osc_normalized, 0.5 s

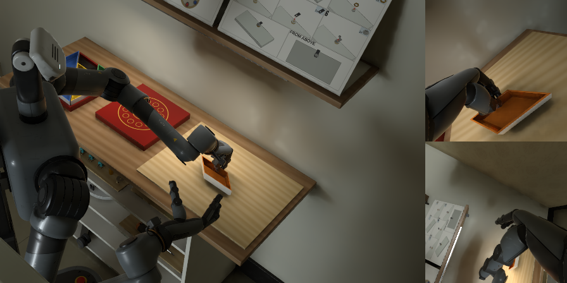R 355 -317 406, 53 84 13, 82 -48 -31, 96, tips 17 -13 122, 29 106 123, 6 107 125, -18 107 121. L 638 16 52, -2 -1 -100, -92 -38 2, 0, tips 17 -40 123, 24 -55 124, 6 -53 124, -13 -41 64. Base. Camera -78 -1035 1399, 39 61 -69, 89 -44 12

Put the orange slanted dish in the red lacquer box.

[0.000, 0.000, 0.000, 0.000, 0.000, 0.000, -1.00, 0.000, 0.000, 0.000, 0.000, 0.000, 0.000, 0.000, 0.000, 0.000, 0.000, 0.000, 0.000, -0.081, 0.288, 0.296, 0.011, 0.006, 0.000, 1.00, 0.000, 0.000, 0.000, -0.001, 0.006, -0.001, 0.000, 0.000, 0.000, -0.001, 0.000, -0.026, 0.000, 0.000, 0.000]
